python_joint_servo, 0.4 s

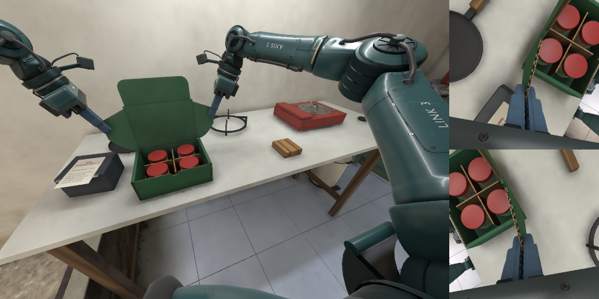R joints 119 30 -111 64 -50 79 -43, 584 -150 181, 11 38 -92, 96 -28 0, 2. L joints 107 34 -86 68 -69 88 -34, 576 163 180, 13 -36 -92, -95 -32 -1, 2. Torso joints 249. Base. Head -19 36. Camera 112 -29 373, 77 -27 -58, -33 -94 0
right.servo_j([2.077, 0.520, -1.935, 1.122, -0.866, 1.374, -0.759])
right.gripper.move(0.002)
left.servo_j([1.863, 0.601, -1.509, 1.190, -1.203, 1.544, -0.600])
left.gripper.move(0.002)
torso.move(0.249)
base.move(0.000, 0.000, 0.000)
head.move(-0.336, 0.621)

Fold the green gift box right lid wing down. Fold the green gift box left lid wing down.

right.servo_j([2.235, 0.563, -2.074, 1.424, -0.959, 1.164, -0.130])
right.gripper.move(0.000)
left.servo_j([1.933, 0.676, -1.576, 1.488, -1.329, 1.419, 0.049])
left.gripper.move(0.000)
torso.move(0.250)
